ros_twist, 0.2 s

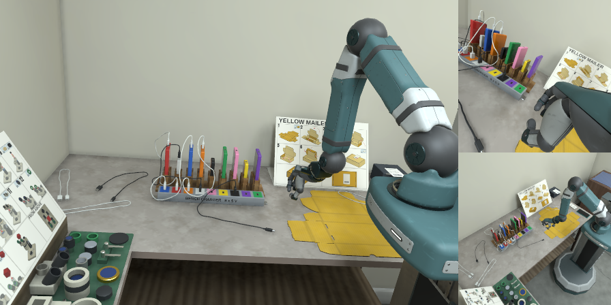R 237 -407 112, 27 -6 -96, 3 -100 7, 11, tips 18 29 107, 18 66 108, 6 44 74. Base. Camera 576 739 707, -9 -93 -37, -99 6 10

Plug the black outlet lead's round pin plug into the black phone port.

twist: {linear: {x: 0.000, y: 0.000, z: 0.000}, angular: {x: 0.00, y: 0.00, z: 0.00}}
gripper: {position: 0.011}
thumb: {thumb_x: 0.000, thumb_y: 0.000, thumb_z: 0.000}
index: {index_x: 0.000, index_y: 0.000, index_z: 0.000}
middle: {middle_x: 0.000, middle_y: 0.000, middle_z: 0.000}
cmd_vel: {linear: {x: 0.211, y: 0.000}, angular: {z: 0.00}}
